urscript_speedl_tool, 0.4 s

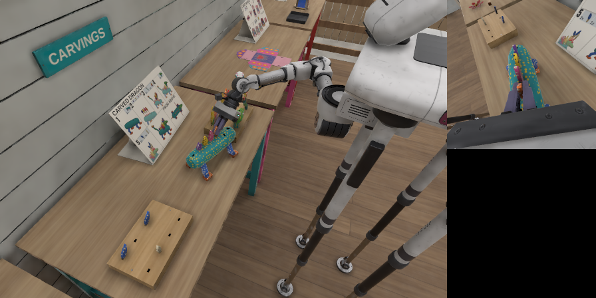R -19 767 847, -46 70 -54, -76 1 66, 7. Base. Camera 933, 1 72 69, 100 -2 0

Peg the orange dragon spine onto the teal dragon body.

speedl(in_tool([-0.016, 0.000, 0.016, 0.00, 0.00, 0.00]), a=5)
rq_move(255)
set_base([0.000, 0.000, 0.000])
